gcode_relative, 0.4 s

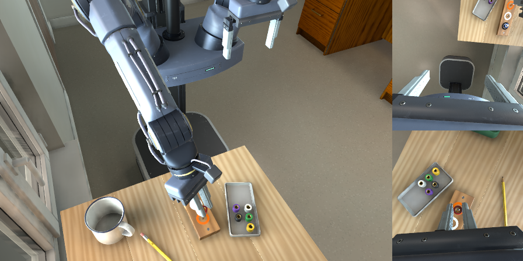R 673 -200 76, 36 19 -91, 47 -88 0, 17. L 446 19 316, 0 0 -100, 0 -100 0, 110. Camera 956 -359 701, -61 29 -74, 41 91 2

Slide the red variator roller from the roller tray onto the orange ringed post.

T1 G91 G1 X-0.6 Y0.3 Z-7.0 A0.0 B0.0 C0.0 S0.0
T2 G91 G1 X0.0 Y-0.1 Z0.0
